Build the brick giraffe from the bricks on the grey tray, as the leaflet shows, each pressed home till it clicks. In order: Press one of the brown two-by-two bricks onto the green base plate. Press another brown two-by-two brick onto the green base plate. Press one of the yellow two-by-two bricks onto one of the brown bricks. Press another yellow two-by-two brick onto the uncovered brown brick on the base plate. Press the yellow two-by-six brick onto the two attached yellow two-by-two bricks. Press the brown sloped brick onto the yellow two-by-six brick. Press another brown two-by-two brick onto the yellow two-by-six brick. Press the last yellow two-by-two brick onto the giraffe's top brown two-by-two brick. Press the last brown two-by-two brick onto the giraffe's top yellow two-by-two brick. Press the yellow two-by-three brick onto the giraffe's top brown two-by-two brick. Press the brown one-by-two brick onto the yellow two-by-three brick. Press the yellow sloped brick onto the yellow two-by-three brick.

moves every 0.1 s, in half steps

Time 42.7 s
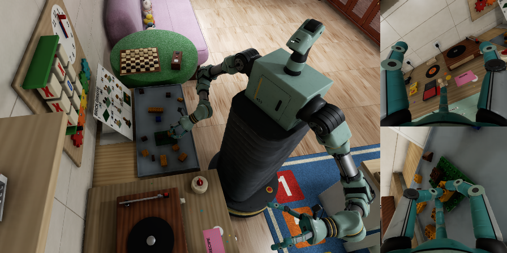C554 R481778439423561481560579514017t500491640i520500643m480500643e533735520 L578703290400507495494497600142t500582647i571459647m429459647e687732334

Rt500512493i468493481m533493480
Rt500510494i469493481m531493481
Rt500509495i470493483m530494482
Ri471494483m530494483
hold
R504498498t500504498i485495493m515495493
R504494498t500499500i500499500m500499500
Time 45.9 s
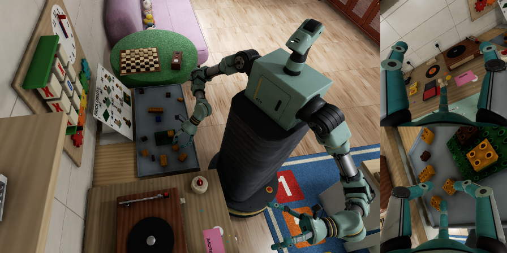C554 R491774420444573461560568542044t500469646i526515645m475515646e523733513 L578703290400507495495497600142t500582647i571459647m429459647e687732335

R488540489t500508498i490495497m510494497
R490536490t500497502i504503502m495503502
R493528493
R496516495
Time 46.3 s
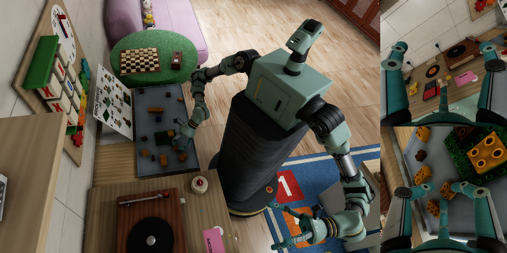C554 R489780418444573461560568542040t500471646i524514646m476514646e524734511 L578703290400507495495497600142t500582647i571459647m429459647e687732335

hold
Rt500499500
hold
hold
Rt500510500i493496500m508496500
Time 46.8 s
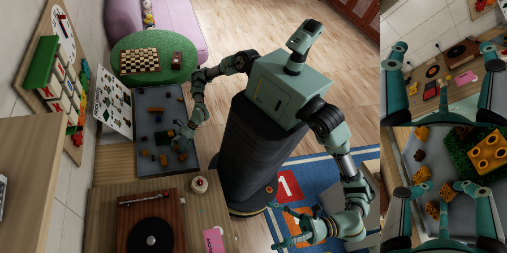C554 R488781418444573461560568542046t500469647i527516646m473516647e524735511 L578703290400507495495497600142t500582647i571459647m429459647e687732335

Rt500504499i496498499m504497499
Rt500514495i484490493m517490493
Rt500505500i499499500m502499500
Rt500510497i488494496m513494495
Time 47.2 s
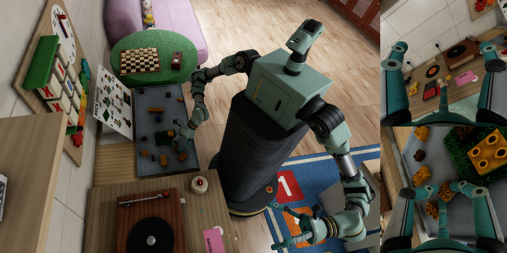C554 R488781418444573461560568542030t500480645i523511646m478510646e524735511 L578703290400507495495497600142t500582647i571459647m429459647e687732335

Rt500516493i475489487m525488486
Rt500524485i465482475m535482474
Rt500518488m534485476
Rt500509495i466489478m535489477
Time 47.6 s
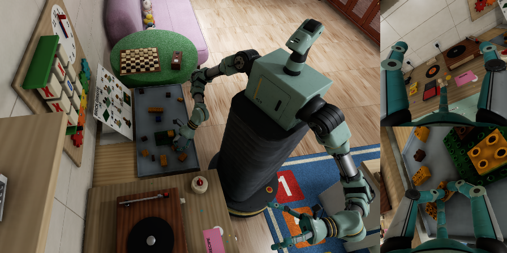C554 R488781418444573460560568542015t500494638i521504644m480504644e524735511 L578703290400507495495497600142t500582647i571459647m429459647e687732335

Rt500505497i467490479m534490478
Rt500506497i466490478m535490477
Ri466491479
Rt500505497m535491477
R503494500i466492479m535491478
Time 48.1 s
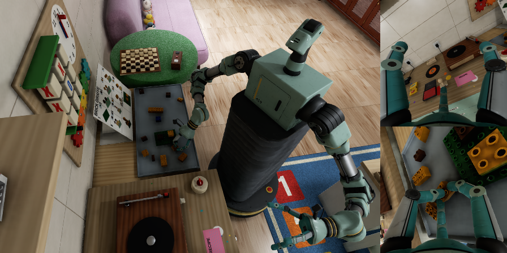C554 R488781418444573461560568542015t500494638i521504644m480504644e524735511 L578703290400507495495497600142t500582647i571459647m429459647e687732335

R503488500t500504498i467492480m534492479
R503478500i467493480
R500464503502502501500
R493444507502506501500t500503498m535493478
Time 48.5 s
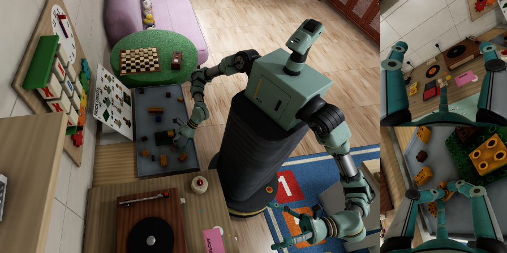C554 R488779418444573461560568542016t500494639i521504644m480504644e523734511 L578703290400507495495497600142t500582647i571459647m429459647e687732335

R475434521500516500500t500503499m534493479
R450434538499528502500t500502499i467494480
R430452553499538502500
R417474561499544502500t500502499m534494480
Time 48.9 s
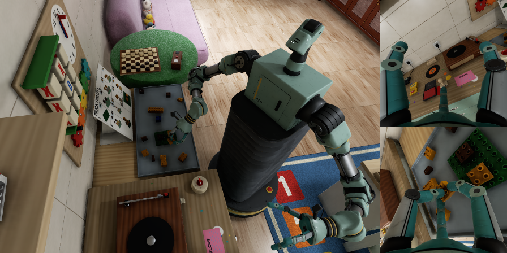C554 R481769423440573467564568534016t500493639i521504644m480504644e520731512 L578703290400507495495497600142t500582647i571459647m429459647e687732335

R418498562500544503500
R427518556500540503500t500501500
R444528543500530503500i466495481m534495480
R462530529499520502500
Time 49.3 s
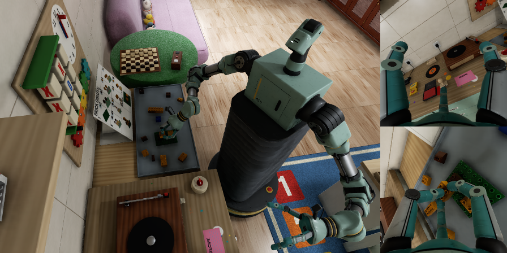C554 R469770433433572481569569520016t500493639i521504644m480504644e519730513 L578703290400507495495497600142t500582647i571459647m429459647e687732335

R480524518t500500501i468496482m533496481
R491516509i468496483
Rt500499501i469497483m532496482
Rt500498501i469497484m532497483
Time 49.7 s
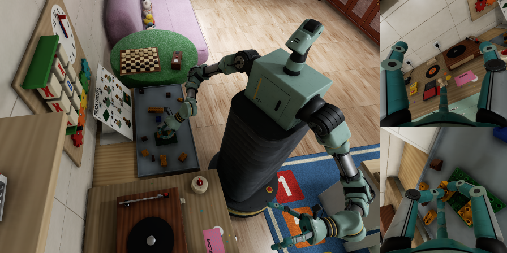C554 R466774435432572484570569516016t500493640i520505644m480504644e520730514 L578703290400507495495497600142t500582647i571459647m429459647e687732335

Rt500497501i470498484m531497483
Rt500496502i470498485m531498484
hold
R504500501502500501500t500498502i467496482m533497482
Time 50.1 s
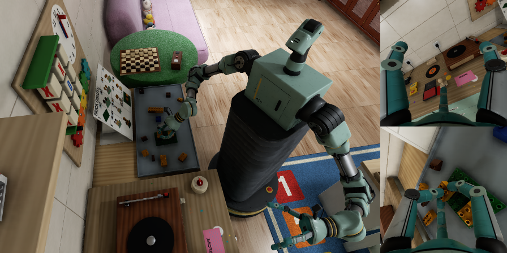C554 R466774435432572484570570516017t500492639i520505644m479504644e520730514 L578703290400507495495497600142t500582647i571459647m429459647e687732335

R504504501503498502500i466496480m534496480
R506508502i467496481m533497481
R504508501t500497502i469498484m533498482
R504508501t500496502
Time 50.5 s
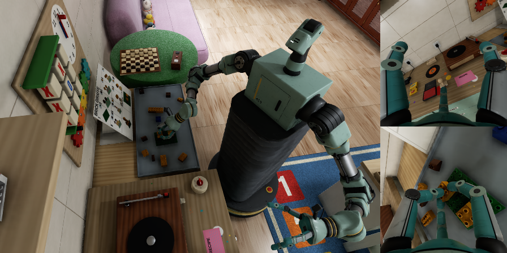C554 R466775435432572484569570517017t500493640i520505644m479504644e520730514 L578703290400507495495497600142t500582647i571459647m429459647e687732335

R504506498i470498484m532498482
R504506498t500495503i470499485m532499483
R504508498
R504510501t500494503i470499484
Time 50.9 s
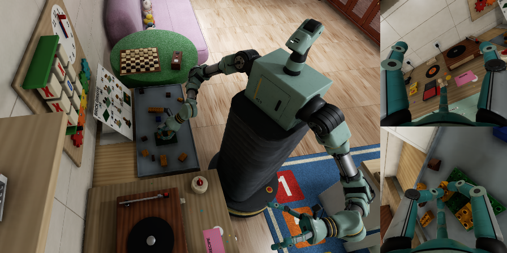C554 R466776435432571484569570518017t500492640i520505644m479504644e521730514 L578703290400507495495497600142t500582647i571459647m429459647e687732335

R507516500i470499485
R509522501
R510528503t500495503i466497480m534498481
R510528503t500497502i464495477m538496476
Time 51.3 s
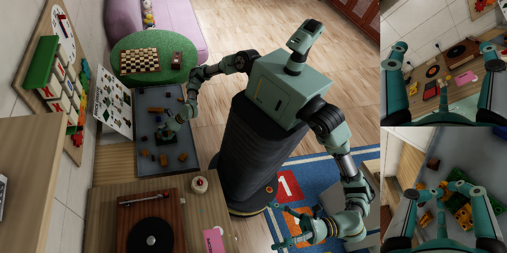C554 R466777435431571484569571517017t500492639i520505644m479504644e521731514 L579703290400507495495497600142t500582647i571459647m429459647e687732335

R510530503t500499502i462495476m540495473
R509530501t500511494i469490481m533491480
Rt500512493i468491480m533491479
R507520500i468491480
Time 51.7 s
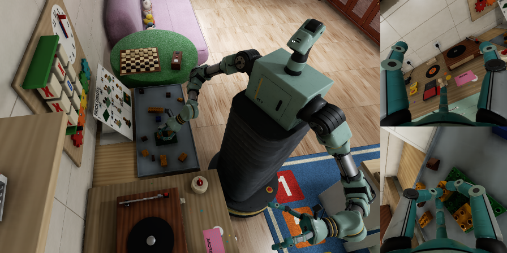C554 R466778436430569484567572517018t500490640i520501643m479500643e522731514 L579703290400507495495497600142t500582647i571459647m429459647e687732334

R504506501t500513493m534492479
R503498500
R503498500
R503498500
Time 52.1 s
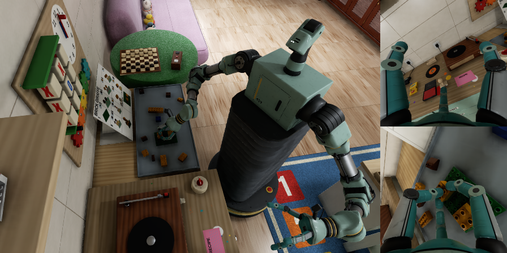C554 R466777436431571484569571517017t500491639i520502643m479501643e521731514 L578703290400507495495497600142t500582647i571459647m429459647e687732334

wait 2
Rt500510494m533491479
hold
R503498500t500505497i483494492m517494491
R503494500t500501500i499500500m501500500e500502497
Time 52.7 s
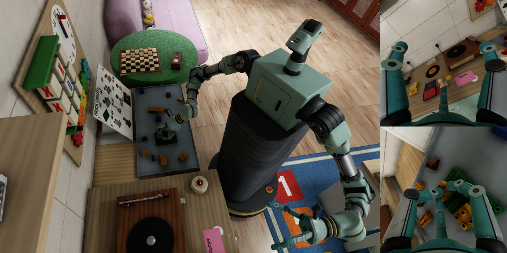C554 R466777436432571484569570518017t500492639i521502643m479501644e521731514 L578703290400507495495497600142t500582647i571459647m429459647e687732335

R503490500t500499500i501501500m499501500e497500498
R503484500t500497500i502501500m498501500
R506478499t500496500i502501499m498502499
R504472501t500487504i506506501m494507501
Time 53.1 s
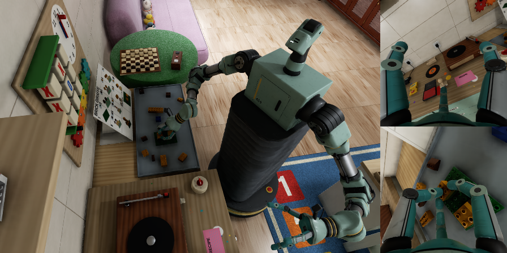C554 R466776436432572484569570518023t500489640i523503644m477502644e521731514 L578703290400507495495497600142t500582647i571459647m429459647e687732335

R503464500t500482505i508511502m493511502
R503456500t500483505i505511502m495511502
R502452511t500488503m498508501
R498456533499502502500i501504501m499505501
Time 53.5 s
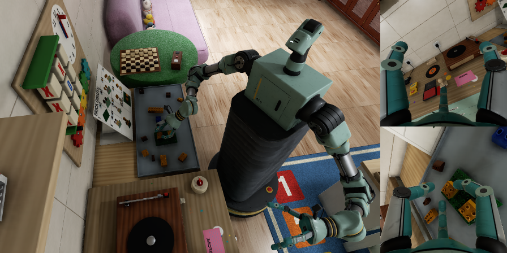C554 R466770436432571484569570518045t500471645i529513646m471513646e520729514 L578703290400507495495497600142t500582647i571459647m429459647e687732335

R493462564499504504500t500496501
R488468592498510506500i500502501
R485474610498514506500
R482482620499516509500i500501500
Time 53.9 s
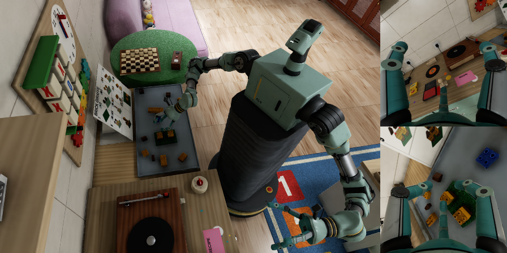C554 R464764448429570486568572514051t500466646i529517647m471516646e520719525 L578703290400507495495497600142t500582647i571459647m429459647e687732335

R483492623499516509500
R481500625499518512500
R483510626499518512500
R483520626500518510500
